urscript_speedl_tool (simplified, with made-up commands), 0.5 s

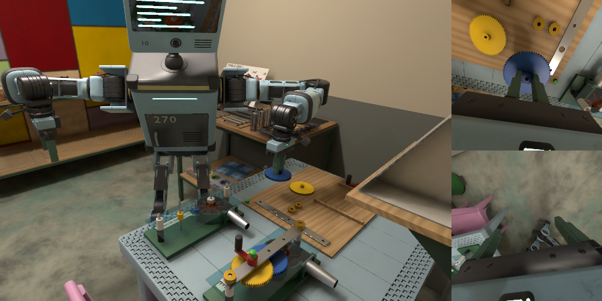R -559 377 823, 0 100 -1, -65 1 76, 110. L 204 468 908, 1 100 0, -70 1 -71, 21. Base. Camera 1308, 1 40 92, 100 -2 0

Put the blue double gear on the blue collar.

right: speedl(in_tool([0.000, 0.000, 0.000, 0.00, 0.00, 0.00]), a=5)
right: rq_move(0)
left: speedl(in_tool([-0.056, 0.229, -0.041, 0.00, 0.01, 0.05]), a=5)
left: rq_move(228)
set_base([0.000, 0.000, 0.000])
